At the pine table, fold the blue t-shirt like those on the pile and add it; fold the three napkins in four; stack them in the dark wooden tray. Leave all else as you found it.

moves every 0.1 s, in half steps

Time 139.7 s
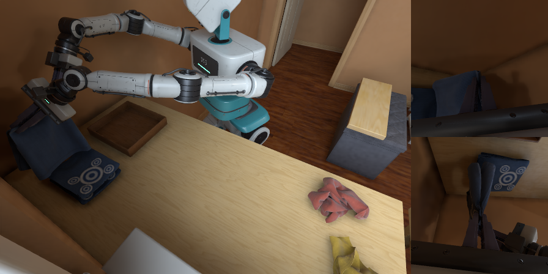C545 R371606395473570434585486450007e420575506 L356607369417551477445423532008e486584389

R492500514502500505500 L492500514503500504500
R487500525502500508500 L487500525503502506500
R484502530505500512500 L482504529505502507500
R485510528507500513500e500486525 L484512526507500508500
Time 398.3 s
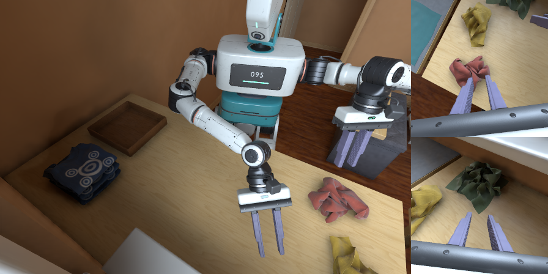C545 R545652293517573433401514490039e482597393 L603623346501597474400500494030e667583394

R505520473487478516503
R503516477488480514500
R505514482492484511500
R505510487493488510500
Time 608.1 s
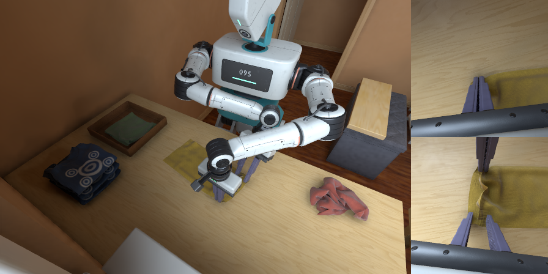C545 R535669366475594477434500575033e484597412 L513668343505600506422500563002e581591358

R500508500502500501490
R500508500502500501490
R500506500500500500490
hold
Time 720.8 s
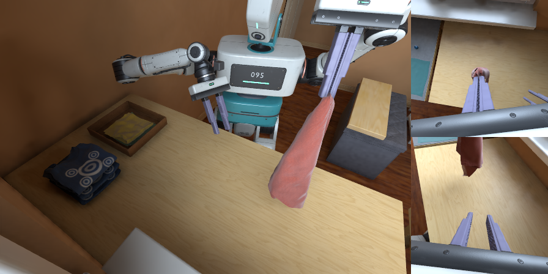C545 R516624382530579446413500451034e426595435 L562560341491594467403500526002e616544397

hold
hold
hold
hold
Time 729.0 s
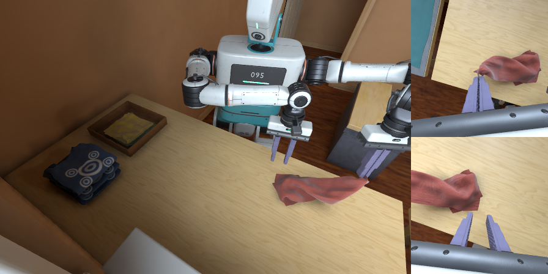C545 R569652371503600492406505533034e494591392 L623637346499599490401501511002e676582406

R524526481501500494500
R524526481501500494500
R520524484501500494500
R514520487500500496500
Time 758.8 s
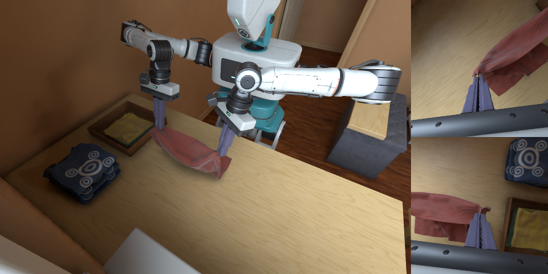C545 R458631395488597479414500550002e427576473 L513631363480598490453500588002e602565362

R479520466e502504488 L479520466499498502500
R479520466 L479520466
R478518465 L480520465499498502500
R478520465497500501500 L479520464e483508498
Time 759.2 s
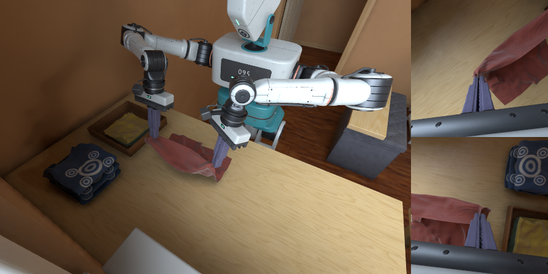C545 R453636386487597478414500551002e428577469 L509636354480597489452499588002e598569360

R479518466 L479518466497498501500
R484516471 L481514472
R486512475499500502500 L485512476
R489508483 L490510481
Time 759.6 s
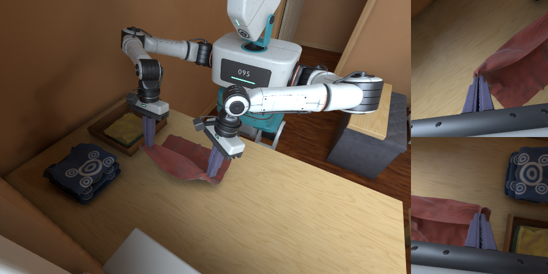C545 R449639380486596477414500551002e429579465 L505639348480597488451500587002e594571360

R492506489497500501500 L493506487
hold
R498500499 L498500499
hold
hold
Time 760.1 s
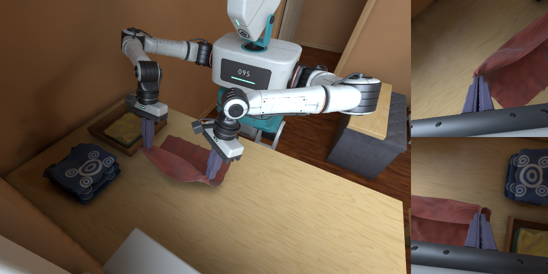C545 R448640379486596476414500551002e429580464 L504639347479597488451500587002e593572359

R501504503503500499500 L502504505
R503508506503498499500 L505508512501500498500
R505516512505496498500 L510514519503500495500
R508520520507496495500 L513520527505502491500
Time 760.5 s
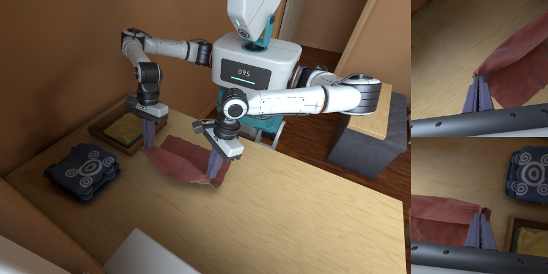C545 R449642380487597478413500549002e428580464 L505641349481598489451500587002e593572359

R510520524507496495500 L515520531505502491500
R512518524507496495500 L517518532504502493500
R513514527506498497500 L517516532503504495500
R514512528506498497500 L517514532
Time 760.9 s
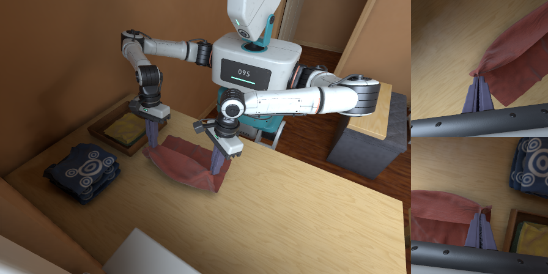C545 R451646386491598483412500547002e427582466 L509645356486599492453500588002e593572359

R516512529506498497500 L516512534504502497500
R516514529505498498500e496500512 L517512532504502497500
R514516528505498498500e496500512 L518516530502502496500
R515518526504498497500e496502512 L516518529502502496500
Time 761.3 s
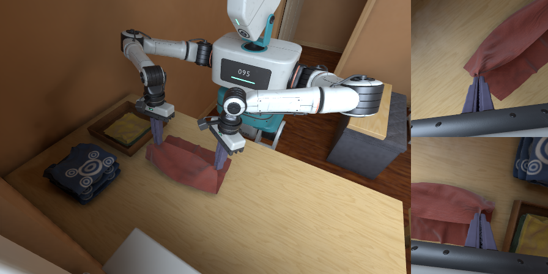C545 R455649392493599487411500546002e426583469 L512649363488599494454500589002e595572359

R515520526504498497500 L516520529502504496500
R514520525504500497500 L516520529e502498501
R514522525505500498500 L514520528501502498500e501496503
R514522525505498498500 L514520528502504496500
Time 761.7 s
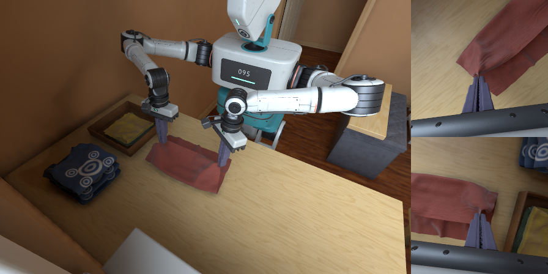C545 R458653398495599490411500545002e425584471 L516653370490599495456500590002e595572359

R514522525504498497500 L514522528502504496500
R514522525 L514522528502504496500
R514522525504500497500 L514522528
R514522525 L514524525501504498500
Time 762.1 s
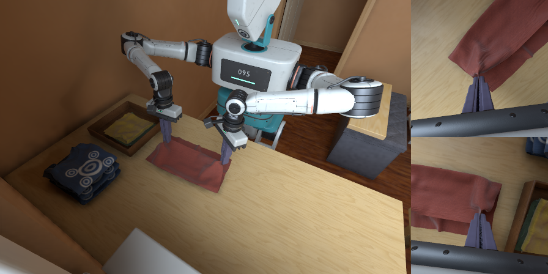C545 R461658404496600492410500544002e424586473 L519658376492600496458500591002e595573358

R511520522503498499500 L511522522501504498500
R509516516 L508516518501502498500
R508512511 L507512513501502498500
R504508509501500498500 L507508508501502498500
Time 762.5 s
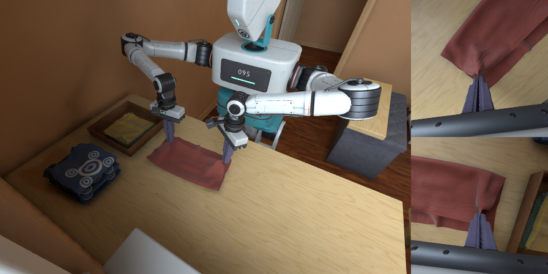C545 R463662408497600493410500543002e424588474 L521662380493600497461500592002e594574358

L503504504
R500502500
L500500500
R500500500
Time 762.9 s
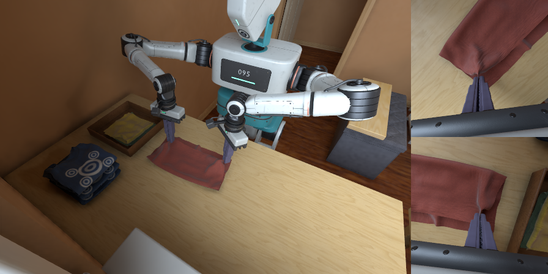C545 R463663408497600494410500544002e423588475 L521662381494600497461500592002e594575358

hold
hold
R501502503 L502502501
R503506504 L503506504
R503510506502502501500 L503510506501502498500
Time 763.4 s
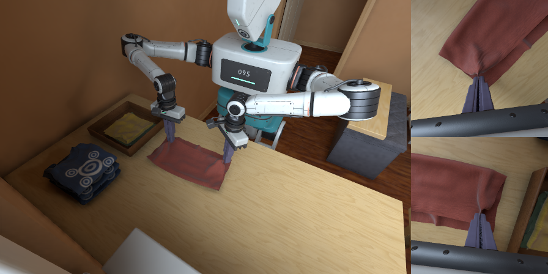C545 R464663409497600494410500543002e423589475 L522663381494600497461500592002e594575358

R506512510503502499500 L507512508
R505514512 L507514508501504498500
R505516512501502498500 L506514510501504498500
R504518509 L506514510501502498500
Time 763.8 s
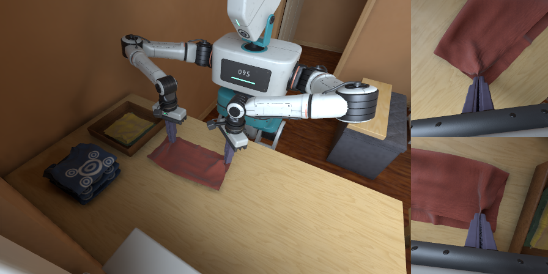C545 R465666411498600495411500545002e423590476 L523666383495600498463500593002e593576357

R504516509503502499500 L505514507501502498500
R503512506 L503512506501502498500e493498501
R503512506 L504508505501502498500
R502510505 L504506502
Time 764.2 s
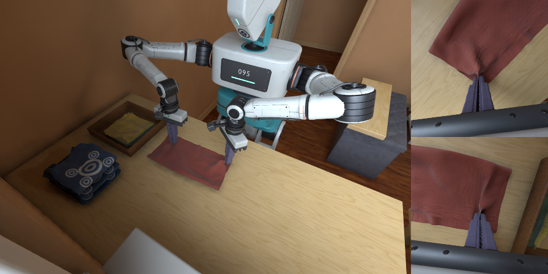C545 R465669412498600496411500546002e423591475 L524668384496600499464500593002e592576357

R501506503 L502506501
R500502500503500499500
R500502500
R500502500500500500500
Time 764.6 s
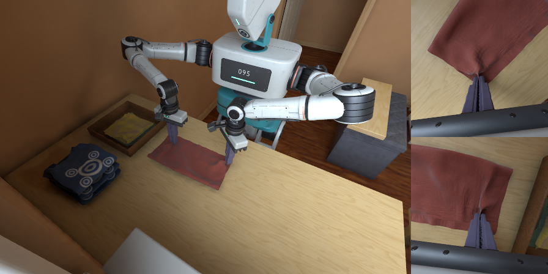C545 R465670413499600497411500546002e423591475 L524669384496600499465500594002e592577357

hold
hold
R500498500 L500496500
R498492499500502500500 L498490499
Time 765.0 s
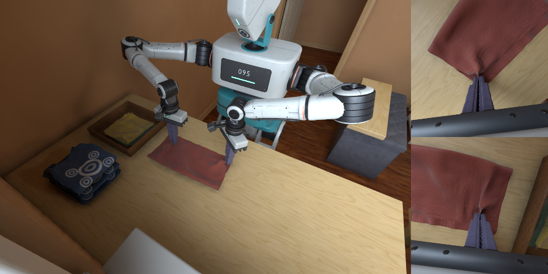C545 R466670413499600497411500546002e423591475 L524669384496600499465500594002e592577357

R499484497 L498484499
R499480497500502500500 L499480497
R501478498500502500500e502486501 L501478498
R500476500500504500500e503482504 L500476500
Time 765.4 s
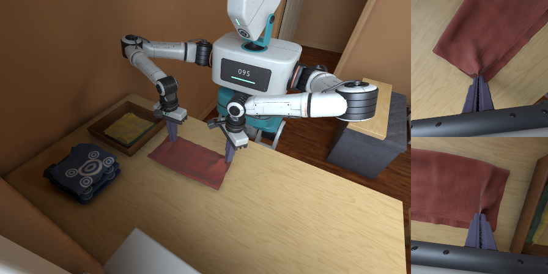C545 R465666413498600497412500547002e423589475 L524665384496600499465500593002e593575358

R501476503 L501476503
R503480504500502500500 L501480503
R506492510500504500500 L503492506
R507504513500504500500 L508506511
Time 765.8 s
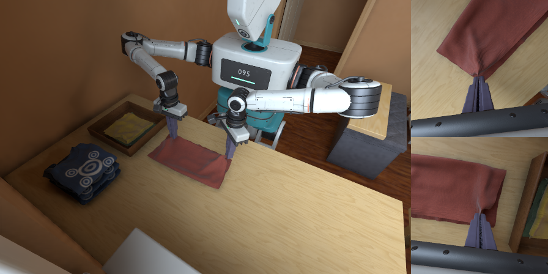C545 R466662414498600497413500550002e423587477 L524661385496600499465500593002e594573358

R504514509 L506516510
R502522505 L503522504
R501524503 L500524500
R500524500 L500522500
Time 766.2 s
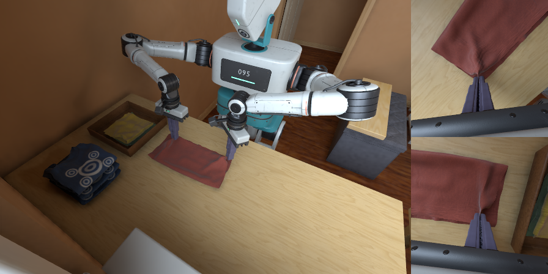C545 R467666415498600497414500550002e423589477 L525665386496600499465500593002e593575358

R501520498 L500520500
R500516500 L500516500
R500512500 L500510500
R500508500 L500508500e496494503
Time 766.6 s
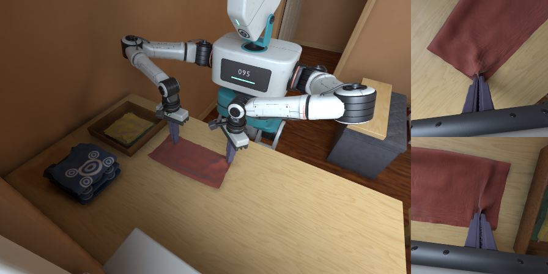C545 R467670415498600497414500550002e423591476 L525669386496600499465500594002e592577357

Le496494503
hold
hold
R497502501500500500507 L498498499500500500507
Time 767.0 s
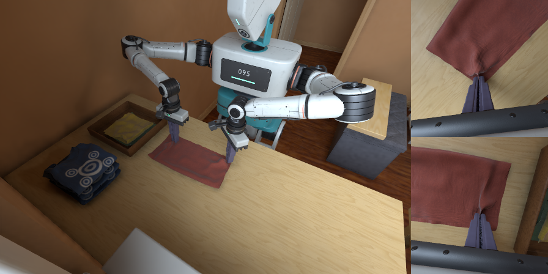C545 R467670415498600497414500550002e423591476 L525669386497600499465500594002e592576357

R495502502500500500514 L498498499500500500514
R494502503
R493502505500500500516 L500498500500500500512
R492500507
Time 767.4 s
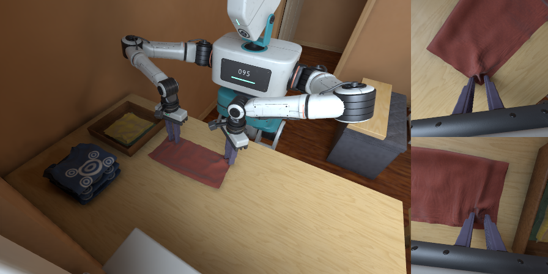C545 R465670416499600497414500550024e422591478 L525669386496600499465500593024e592576357

R490500506500500500506 L500498500500500500506
R491500504 L500496500
R494500503500500500504 L500496500500500500504
R495500502 L500496500
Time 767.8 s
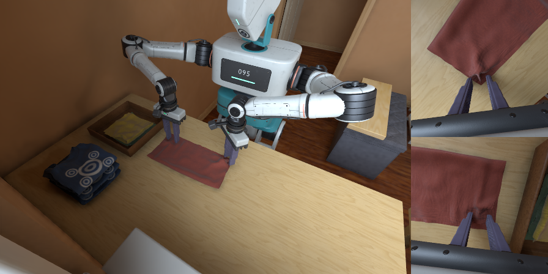C545 R464670417499600497414501550034e422591480 L525668386496600499465500594034e592576358

R496500503 L502494501
R496494503 L502488501
R497488501 L501482503
R500478500 L500476504
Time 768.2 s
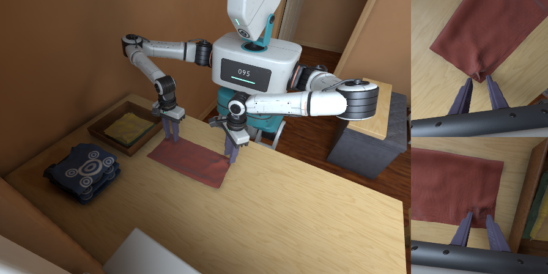C545 R463668417499600497414500550034e422591481 L525665387497600499464500593034e593575358

R502466501500500500503 L500470504500502500503
R505460503 L500468504
R508460502 L499472506
R506476501 L500484504
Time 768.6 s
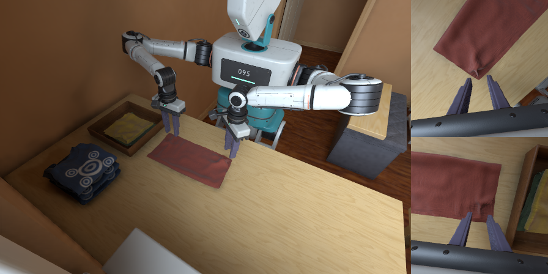C545 R464660418499600497414501550037e422588482 L525658388496600499465500594037e594572359

R502492501 L500496500
hold
R500500500
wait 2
L496502498500500500497
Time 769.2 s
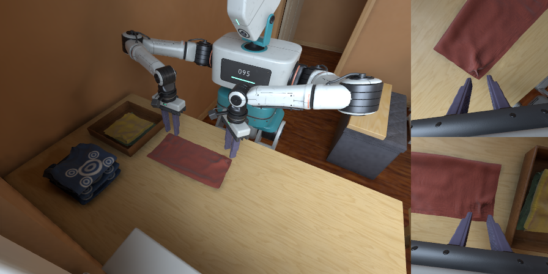C545 R464659418499600497414500550037e422588482 L525658388497600499465500594037e594572359

L492504498501502498491
L488508496501504498500
L487510495501504498485
L485512494501504498500
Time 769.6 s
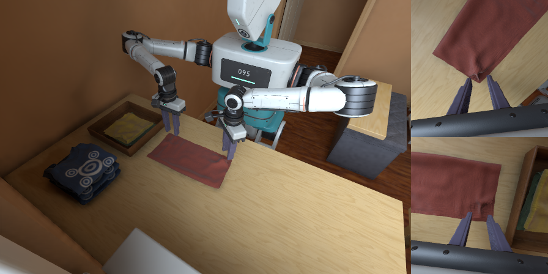C545 R464659418499600497414500550037e422588482 L522660387498600500468500595036e591573359

L484514496500506500483
L483514493500504500500
L485514494500502500497
L487516495
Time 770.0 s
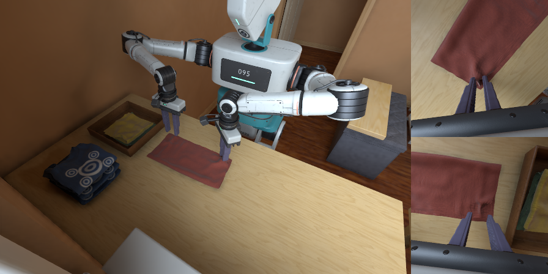C545 R464659418499600497414500550037e422588482 L519663385498600500470499595017e588575359

L488516496
L493518496
L498520499e492502502
Re503492499 L500518500e495500502
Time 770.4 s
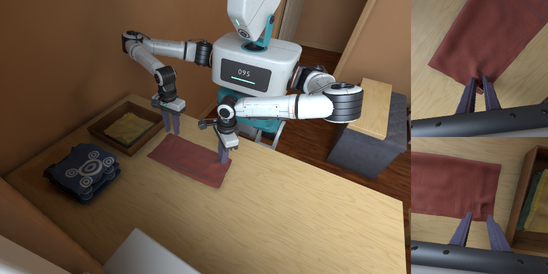C545 R464659418499600497414500550037e422588482 L518667385498600500470499595017e586577358

L500514500e496504500
L500512500e496506498
L500508500e498504499
Le500502500
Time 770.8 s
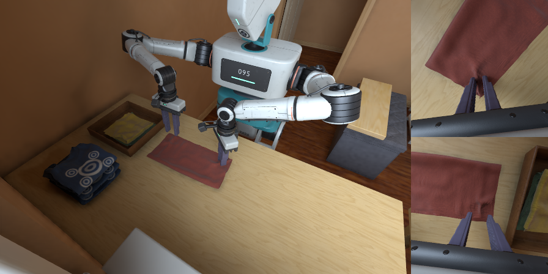C545 R464659418499600497414500550037e423587482 L518670385498600500470499595017e585578358

hold
hold
hold
L500500500500500500505
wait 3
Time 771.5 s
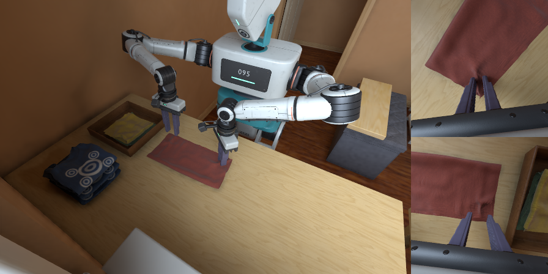C545 R464659418499600497414500550037e423587482 L518670385498600500470499595022e585578358

hold
hold
L500500500500500500506
hold
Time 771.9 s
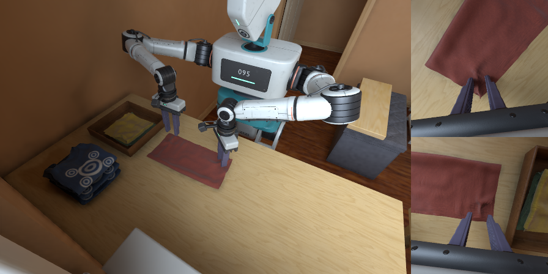C545 R464659418499600497414500550037e423587482 L518670385498600500470499595028e585578358

L500500500500500500506
hold
L500500500500500500505
hold
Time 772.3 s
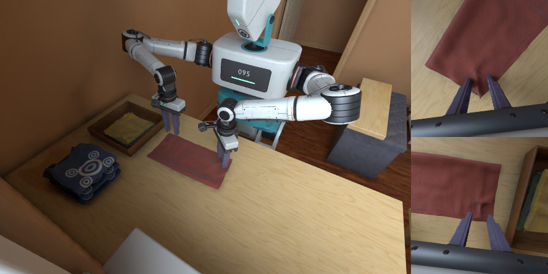C545 R464659418499600497414500550037e423587482 L518670385498600500470499595039e585578358

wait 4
L500498500500500500503
L500492500500500500503
L500484500500500500503
L500476500500500500503
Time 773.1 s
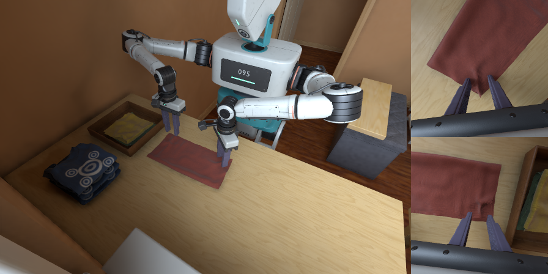C545 R464659418499600497414500550037e423587482 L518667385498600500470499595042e585577358

L500470500
L500466500
L500466500
L500478500
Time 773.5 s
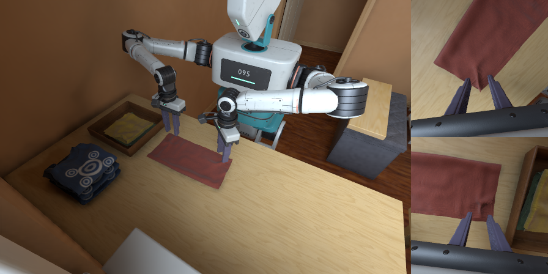C545 R464659418499600497414500550037e423587482 L518661385498600500470500595042e587574359

hold
L500500500
hold
L500500500
R500498500499500502500 L494498494500496500500
R502498501496500503500 L487494486500492500500
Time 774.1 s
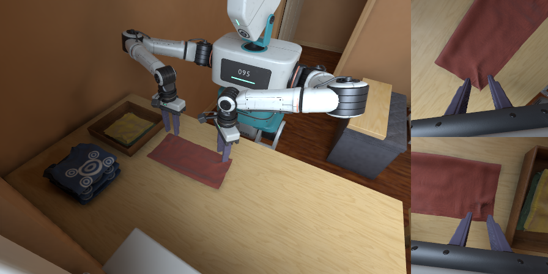C545 R464659418498600497414500550037e423587482 L517660384498600500469500595042e587574359

R505496503494500503500 L478490477500486500500
R507494504493500505500 L471488469500482500500
R508494502491498504500 L465488468499480502500
R511496501491498504500 L462488469499478502497
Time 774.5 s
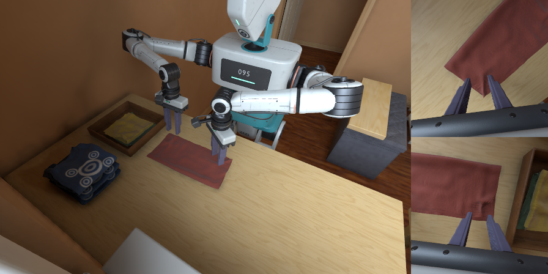C545 R466658418495599491413500550037e423586483 L511657378498600500457499590042e584574360

R513498500490498506500 L460490469498476499500e471494512
R517498498490498506500 L459492471498474499500
R518498496490498506500 L456494476499474502500
R519498494490498506500 L456496481499472502500
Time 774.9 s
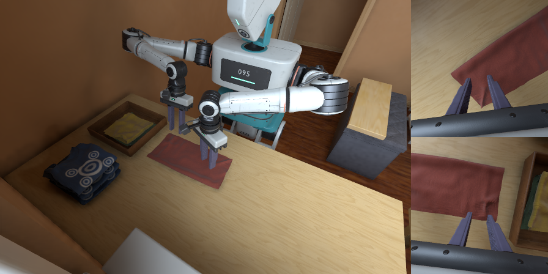C545 R469658418491598483412500548037e423586483 L502655372498600499440500580039e576574362

R523500492488498505500 L457498486499472502500
R526502489488498505500 L457500495499472502500
R534506484493498505500 L454506501500474500500
R540508480494498503500 L454510505501478498500
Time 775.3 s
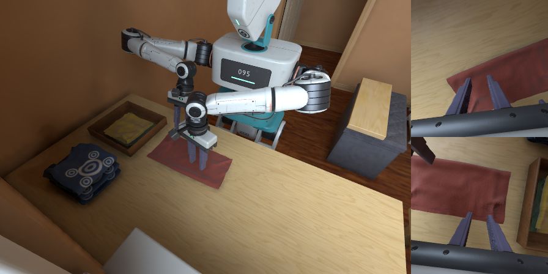C545 R474658416487596476412500547037e424584476 L494655370498600498426500568039e567576366

R544512478 L456512506503480499500
R544512478496500503500e519488435 L459512510502482501500
R543512475495500502500e525488436 L464516512500484500500
R542512477495498502500 L466516513500484500500
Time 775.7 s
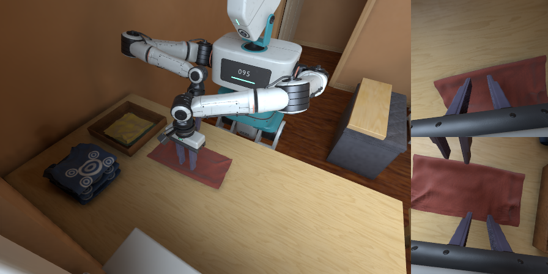C545 R485661411485595472412500547037e429582462 L483658372500600500416500554039e558580371

R534512479 L470514514500486500500
R527510483 L476514510500490500500
R520506488497500501500 L483510507500494500500
R515504492 L490506506500496500500
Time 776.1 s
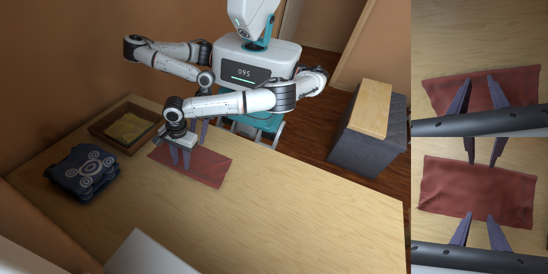C545 R491663407484594470411500546037e433582452 L478661374500600500412500547039e552583374

L495502504
R501500498
L498500499
hold
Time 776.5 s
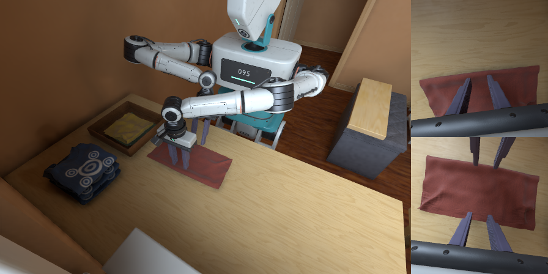C545 R492663406484594470411500546037e434582451 L477662375500600500411500546039e551583375

R500500500500500500503
R500502500 L500502500
R500504500 L500506500
R499508497497500501500 L500510500
R500510496496500503500 L500514500
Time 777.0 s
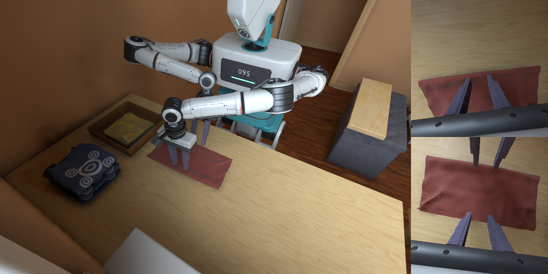C545 R492664406484594469411500546040e434583451 L477663375500600500411500546039e551584375

R501510498496502503500 L498516499
R501510498496502503500 L498516499
R499512497 L500514500
R498512499497500501500 L500514500
